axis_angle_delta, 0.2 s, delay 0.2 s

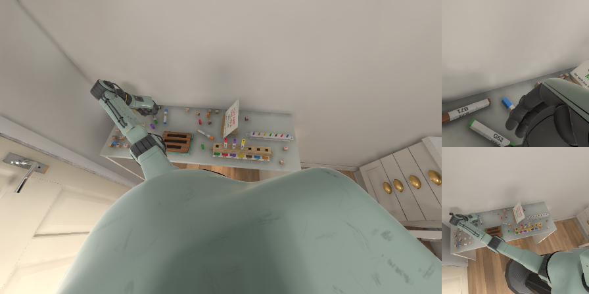R 798 4 74, 15 11 -98, -6 -99 -12, 22, tips 19 36 149, 31 76 150, 9 77 150, -13 48 79. Base. Head -33 62. Camera 84 -35 739, 39 -25 -88, -54 -84 0

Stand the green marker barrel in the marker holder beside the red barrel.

position: -1.8 -0.8 -1.7; rotation: -0.59 0.81 0.05 10.4; thumb: 0.0 -0.1 0.0; middle: 0.0 0.0 0.0; ring: 0.0 0.0 0.0
base: 0.0 0.0 0.0
